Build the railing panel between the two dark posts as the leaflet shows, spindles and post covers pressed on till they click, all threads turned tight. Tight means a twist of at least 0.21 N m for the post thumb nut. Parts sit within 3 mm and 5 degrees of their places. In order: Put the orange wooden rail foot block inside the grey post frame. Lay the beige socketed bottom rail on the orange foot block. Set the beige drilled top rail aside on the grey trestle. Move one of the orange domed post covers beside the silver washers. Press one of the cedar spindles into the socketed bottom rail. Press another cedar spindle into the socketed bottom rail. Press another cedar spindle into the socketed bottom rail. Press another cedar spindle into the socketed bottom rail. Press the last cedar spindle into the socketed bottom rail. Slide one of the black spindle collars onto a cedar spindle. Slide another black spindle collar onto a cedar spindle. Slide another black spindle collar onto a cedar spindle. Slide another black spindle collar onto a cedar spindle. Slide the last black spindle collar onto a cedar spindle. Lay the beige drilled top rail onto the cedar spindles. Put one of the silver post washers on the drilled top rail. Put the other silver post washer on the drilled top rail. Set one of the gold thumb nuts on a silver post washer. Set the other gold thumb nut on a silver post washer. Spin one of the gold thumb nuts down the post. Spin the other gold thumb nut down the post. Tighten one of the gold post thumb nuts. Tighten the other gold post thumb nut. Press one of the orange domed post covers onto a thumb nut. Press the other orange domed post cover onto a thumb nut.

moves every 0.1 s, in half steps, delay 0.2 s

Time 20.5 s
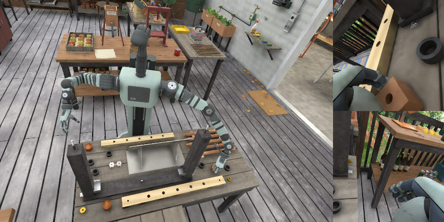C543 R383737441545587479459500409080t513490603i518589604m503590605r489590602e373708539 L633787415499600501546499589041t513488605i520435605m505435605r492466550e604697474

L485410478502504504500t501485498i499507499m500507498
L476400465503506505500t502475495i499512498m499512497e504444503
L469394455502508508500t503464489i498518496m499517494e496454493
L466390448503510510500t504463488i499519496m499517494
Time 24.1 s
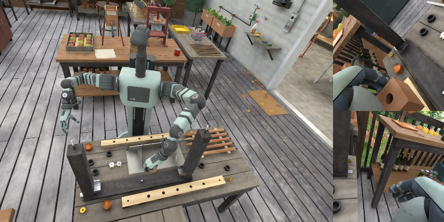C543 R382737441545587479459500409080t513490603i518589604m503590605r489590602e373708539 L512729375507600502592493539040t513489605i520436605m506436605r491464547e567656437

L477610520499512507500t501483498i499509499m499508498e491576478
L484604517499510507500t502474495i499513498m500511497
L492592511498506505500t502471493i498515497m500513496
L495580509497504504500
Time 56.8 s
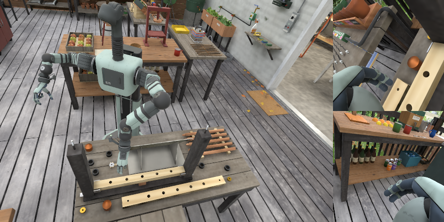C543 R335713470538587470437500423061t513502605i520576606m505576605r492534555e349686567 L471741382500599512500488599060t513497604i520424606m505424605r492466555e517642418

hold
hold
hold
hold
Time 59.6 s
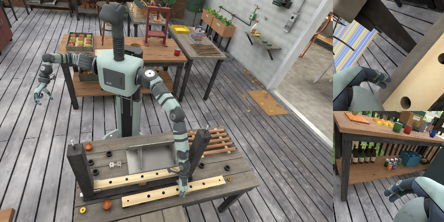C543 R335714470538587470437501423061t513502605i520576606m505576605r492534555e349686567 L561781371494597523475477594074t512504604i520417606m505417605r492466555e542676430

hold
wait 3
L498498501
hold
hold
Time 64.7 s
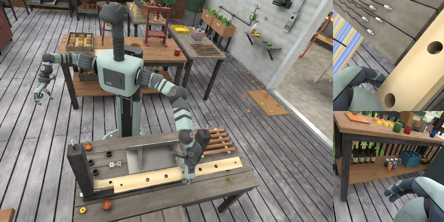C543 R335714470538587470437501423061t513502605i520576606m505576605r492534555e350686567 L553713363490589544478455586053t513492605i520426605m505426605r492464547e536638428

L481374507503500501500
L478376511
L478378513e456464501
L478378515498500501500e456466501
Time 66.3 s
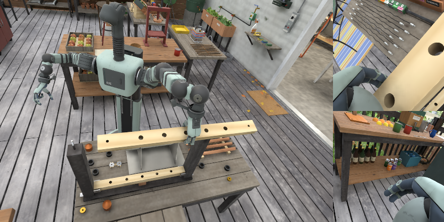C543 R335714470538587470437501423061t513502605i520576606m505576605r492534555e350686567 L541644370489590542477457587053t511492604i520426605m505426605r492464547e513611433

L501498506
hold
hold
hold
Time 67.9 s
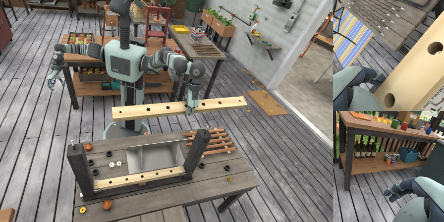C543 R338714509539587470438501422061t513502605i520576606m505576605r492534555e351686606 L545645413488590542475457587053t512492604i520426605m505426605r492464547e517611475

hold
hold
hold
hold
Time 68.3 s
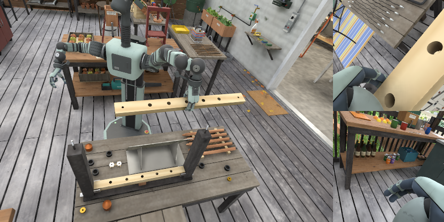C543 R338714516539587470438500421061t513502605i520576606m505576605r492534555e351686612 L546644421488590541475457587053t512492604i520426605m505426605r492464547e518611482

hold
hold
hold
hold
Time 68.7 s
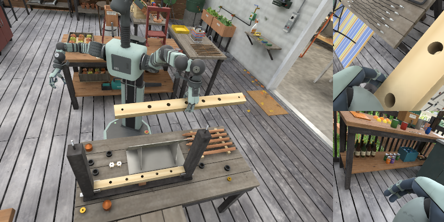C543 R338714516539587470438500421061t513502605i520576606m505576605r492534555e351686612 L546644420488590542475457587053t513492604i520426605m505426605r492464547e518611482

hold
hold
L496508511
L491524518498498501500
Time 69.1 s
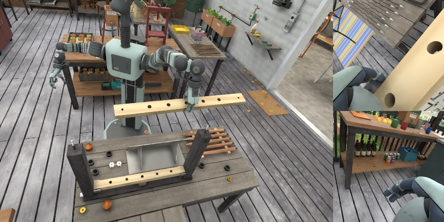C543 R338714515539587470438501421061t513502605i520576606m505576605r492534555e351686612 L546645419488590542475457587053t513492605i520426605m505426605r492464547e517611482

L483542524497498499500
L477556531497498499500
L473566535497500499500e580484568
L470574539495500498500e589496568
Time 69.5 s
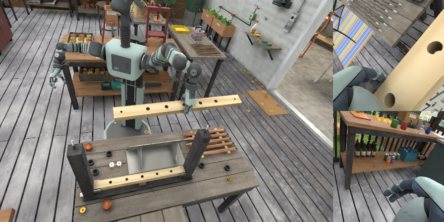C543 R338714515539587470438501421061t513502605i520576606m505576605r492534555e351686612 L544650422488591541474458587053t513492605i520426605m505426605r492464547e521608486

L465582542493498499500e585514556
L461590543493498499500
L457596545495498498500
L457598548495498498500e564548518
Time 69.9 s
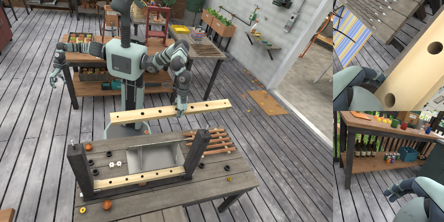C543 R338714516539587470438501421061t513502605i520576606m505576605r492534555e351686612 L538666430489592538473461588053t513492605i520426605m505426605r492464547e539607500

L457600548494498501500
L459600549494498501500
L460600551495498498500
L459600549495498498500t501469493i500515499
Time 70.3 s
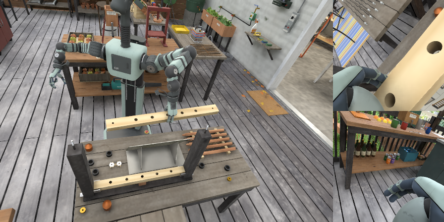C543 R338714515539587470438501421061t513502605i520576606m505576605r492534555e351686612 L528691440489594533471465589053t513492605i520426605m505426605r492464547e553616504

L459600549495498498500
L459600549495498498500
L459600549493498499500
L459598549493498499500
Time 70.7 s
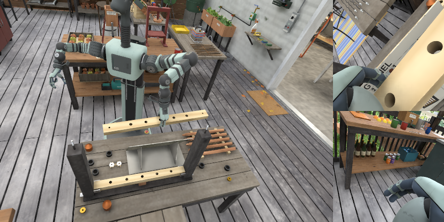C543 R338714515539587470438501421061t513502605i520576606m505576605r492534555e351686612 L521710449490595530469469590053t513492604i521426605m505426605r492464547e557624502

L461598548493498499500
L461600548495498498500
L460600546495498498500
L460598546493498499500
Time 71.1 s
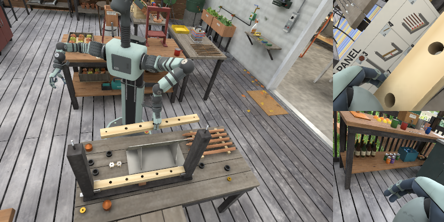C543 R338714515539587470438501421061t513502605i520576606m505576605r492534555e351686612 L512735460490596525468474591053t512492604i521426605m505426605r492464547e552631490

L461600548493498499500
L463598547494498501500
L467596543496500500500
Re499498498 L473590535496500500500e435606472
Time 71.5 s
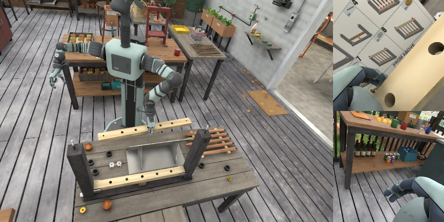C543 R338714515539587470438501421061t513502605i520576606m505576605r492534555e351686612 L503757469491597521466478591053t512492604i521426605m505426605r492464547e535645472

L480582528
L487570520497498499500
L496550511
L498530505
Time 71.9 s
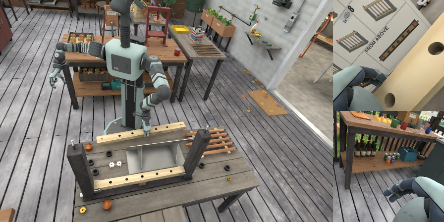C543 R338714515539587470438501421061t513502605i520576606m505576605r492534555e351686612 L498776476491598518465480592053t512492604i521426605m505426605r492464547e522666465

L501512502
hold
hold
hold
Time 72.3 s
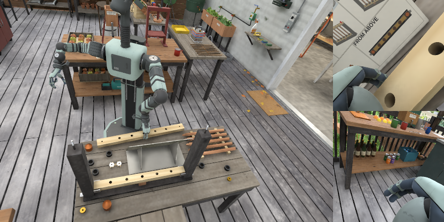C543 R338714515539587470438501421061t513502605i520576606m505576605r492534555e351686612 L497782477491598517465481592053t512492604i521426605m505426605r492464547e518674465

hold
L502496499
L503496496
Lt503469493m499520495
hold
L503494501
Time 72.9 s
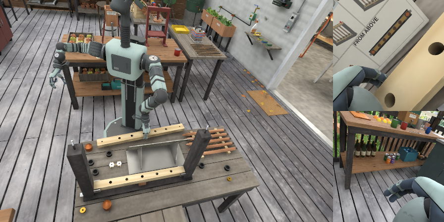C543 R338714515539587470438501421061t513502605i520576606m505576605r492534555e351686612 L497782476491598517465481592053t512492604i521426605m505426605r492464547e518673465

hold
L501496502
L501502502
L501508502
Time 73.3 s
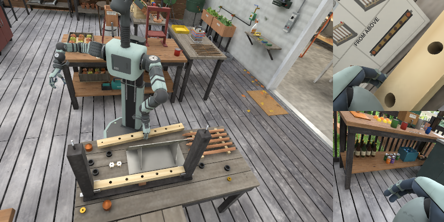C543 R338714515539587470438501421061t513502605i520576606m505576605r492534555e351686612 L497782476491598517465481592053t513492604i521426605m505426605r492464547e518673465

L504518503
L504524505
L504522505500502500500
L502514504
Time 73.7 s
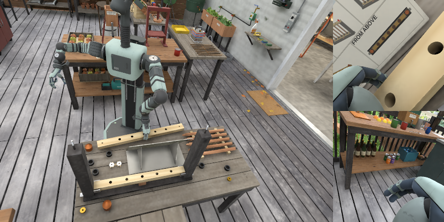C543 R338714515539587470438501421061t513502605i520576606m505576605r492534555e351686612 L497785476491598517465481591053t513492604i521426605m505426605r492464547e517675465

L501506502500500500500
hold
hold
hold
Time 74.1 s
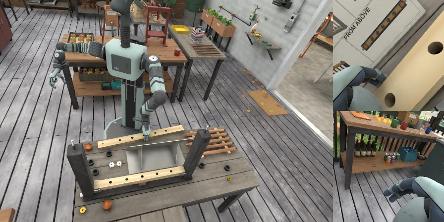C543 R338714515539587470438501421061t513502605i520576606m505576605r492534555e351686612 L498789477492598518465480592053t513492604i521426605m505426605r492464547e516678465

L501498502t501482498i499509500m500511498
L501496502t500498500i500501500m500501500
Lt500501500i500499500m500499500
L500494500
L500492500t500501500i500499500m500499500
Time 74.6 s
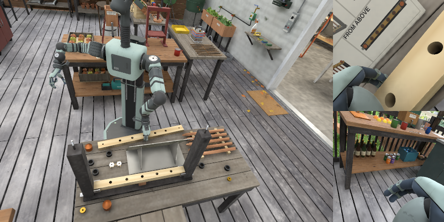C543 R338714515539587470438501421061t513502605i520576606m505576605r492534555e351686612 L497789477492598518465481592055t513493605i521425605m505425605r492464547e516678465

L501488502i500499500
L503476501t500504500i500495500m500496500
L503462501t500508500i500492500m500493500r500501504
L507448501499500503500t500509500i499493500m500491500r500502506
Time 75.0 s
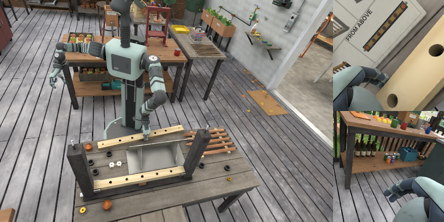C543 R338714516539587470438501421061t513502605i520576606m505576605r492534555e351686612 L497787477492598518465481592058t513495605i521424605m505424606r492464547e516677465

L513438498495502504500i499495500m500495500r500502507
L522432496495502507500i499499500m500499500e554434511
L529430495493502508500i500501500r500500503e571428519
L534432497494502510500t500499500i500503500m500502500r500500502e583426533
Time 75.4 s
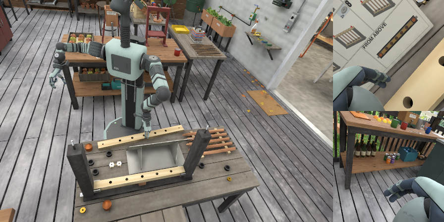C543 R338714515539587470438501421061t513502605i520576606m505576605r492534555e351686612 L499775476490598516466482592076t513504605i520414605m505416606r492466553e521668465

L537434498493504512500
L540430496491504513500
L543426492489504514500
L543426492488504517500e582436591
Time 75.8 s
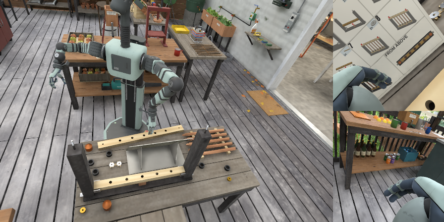C543 R338714515539587470438501421061t513502605i520576606m505576605r492534555e351686612 L506761475482598511469484594073t513503605i520417606m505417606r492466555e538653472

L543426492488506517500e541428571
L547420491487506515500
L551416491486504518500
L556412491486504518500e475410536
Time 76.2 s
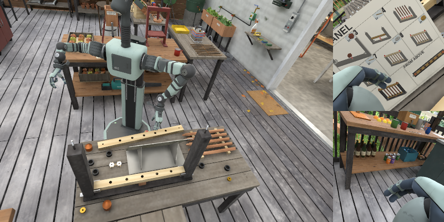C543 R338714516539587470438501421061t513502605i520576606m505576605r492534555e351686612 L514745473471596504474488596073t513503605i520418605m505417606r492466555e555639489

L558410492486504518500e452418512
L556412491486504518500e447434501
L551418491486504518500e455456495
L539436494491504513500e470472499
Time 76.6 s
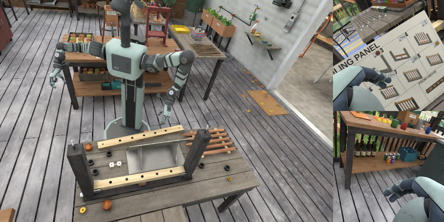C543 R338714516539587470438501421061t513502605i520576606m505576605r492534555e351686612 L524729471460592497478494597073t513503605i520418605m505417606r492466555e550620497

L528458498494502510500e487482506
L515480499
hold
hold
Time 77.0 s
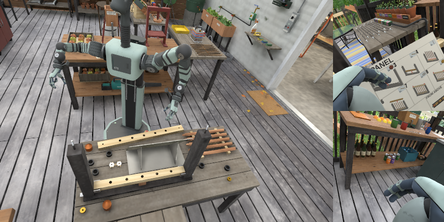C543 R338714515539587470438501421061t513502605i520576606m505576605r492534555e351686612 L532714469451587491480499598073t513503605i520417605m505417606r492466555e544613497

hold
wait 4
L498500501 B502500503
B507502512
L500500500 B516505527
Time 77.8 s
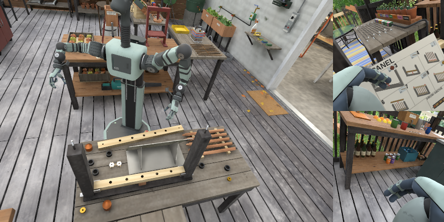C543 R338714515539587470438501421061t513502605i520576606m505576605r492534555e351686612 L532714469451586491480499598073t513503605i520417605m505417606r492466555e544612497

B526508542
B534510555
B539513565
B542514572
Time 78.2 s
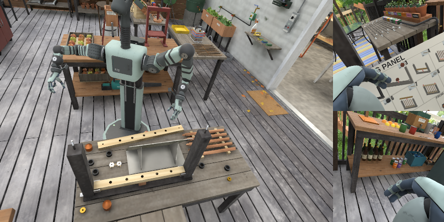C543 R343714498541587473446500416061t513502605i520576606m505576605r492534555e348686599 L540714469452586486471500596073t513503605i520417605m505417606r492466555e548612498

B544515574
B544515573
L502500504 B542514570
B537512563
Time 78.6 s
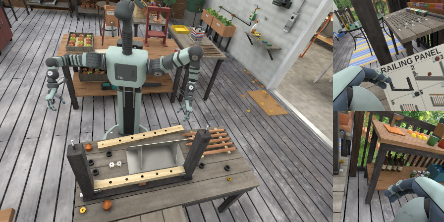C543 R362714457546587483464501407061t513502605i520576606m505576605r492534555e345686559 L561714469456587477452499588073t513503605i520417605m505417606r492466555e562612500

B531510553
B523508540
B514505525
B506502510
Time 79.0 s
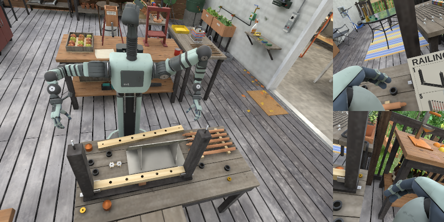C543 R384714427548587491481501402061t513502605i520576606m505576605r492534555e350686522 L578715474460587469438499578073t513503605i520417605m505417606r492466555e574612505

hold
hold
hold
hold
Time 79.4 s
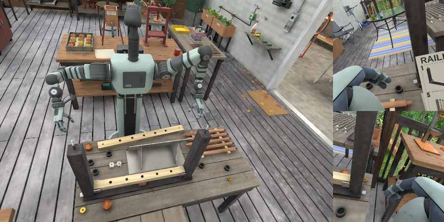C543 R388714423548587493484500401061t513502605i520576606m505576605r492534555e353686514 L581714476461586468435499576073t513503605i520417605m505417606r492466555e577612507

hold
hold
hold
hold
